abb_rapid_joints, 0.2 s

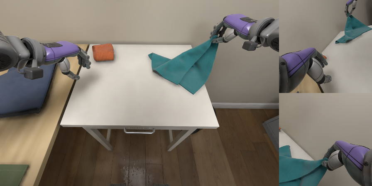R joints 98 73 -72 105 50 -29 37, 623 -293 927, 43 12 -89, 86 23 45, 0, tips 17 45 123, 20 63 126, 4 58 125, -13 54 122. L joints 68 69 -37 130 58 -60 28, 484 199 901, 14 -7 -99, -88 45 -16, 36, tips 15 -21 124, 21 -73 125, 4 -72 125, -13 -73 122. Torso joints 350. Base. Head 0 56. Camera 179 0 1217, 56 0 -83, 0 -100 0
T_ROB_R: MoveAbsJ [98.2,72.5,-71.9,105.3,49.6,-28.7,36.7], vmax, fine, tool0;
T_ROB_R: g_MoveTo 0.3;
T_ROB_R: Set_thumb [17.3,44.8,122.7];
T_ROB_R: Set_index [19.6,62.6,125.9];
T_ROB_R: Set_middle [4.4,57.6,124.9];
T_ROB_R: Set_ring [-12.7,53.8,121.8];
T_ROB_L: MoveAbsJ [68.1,69.2,-36.7,130.5,57.9,-59.9,27.7], vmax, fine, tool0;
T_ROB_L: g_MoveTo 36.3;
T_ROB_L: Set_thumb [14.8,-21.0,124.4];
T_ROB_L: Set_index [21.1,-72.5,125.4];
T_ROB_L: Set_middle [4.0,-72.2,125.3];
T_ROB_L: Set_ring [-12.6,-72.9,121.5];
Set_torso [349.5];
Set_base [0.0,0.0,0.0];
Set_head [0.0,56.1];

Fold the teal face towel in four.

T_ROB_R: MoveAbsJ [97.4,71.3,-73.3,100.5,52.4,-26.1,32.7], vmax, fine, tool0;
T_ROB_R: g_MoveTo 0.0;
T_ROB_R: Set_thumb [19.3,73.1,107.0];
T_ROB_R: Set_index [19.8,40.3,116.8];
T_ROB_R: Set_middle [4.8,47.4,120.1];
T_ROB_R: Set_ring [-12.6,54.4,121.8];
T_ROB_L: MoveAbsJ [68.0,69.4,-36.6,130.5,58.0,-59.8,27.7], vmax, fine, tool0;
T_ROB_L: Set_thumb [14.7,-21.1,124.4];
Set_head [-0.1,56.2];
